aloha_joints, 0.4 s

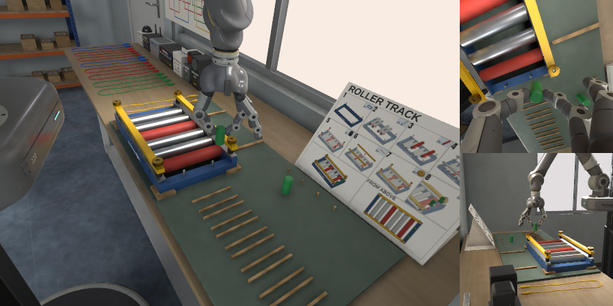R joints -17 31 12 115 -21 40 30, 495 219 991, 1 0 -100, 100 -8 1, 19, tips 0 -23 175, 30 94 176, 0 20 177, -30 95 176. Torso joints 872. Base. Camera 341 -391 1363, 24 78 -58, 97 -24 8
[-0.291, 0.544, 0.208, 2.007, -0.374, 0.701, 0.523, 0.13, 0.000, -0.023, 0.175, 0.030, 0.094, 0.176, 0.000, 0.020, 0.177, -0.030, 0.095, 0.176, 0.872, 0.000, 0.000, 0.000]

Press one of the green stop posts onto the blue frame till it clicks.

[-0.342, 0.608, 0.162, 2.048, -0.341, 0.576, 0.673, 0.03, 0.000, -0.002, 0.166, 0.030, 0.094, 0.176, 0.000, -0.014, 0.161, -0.030, 0.094, 0.177, 0.872, 0.000, 0.000, 0.000]
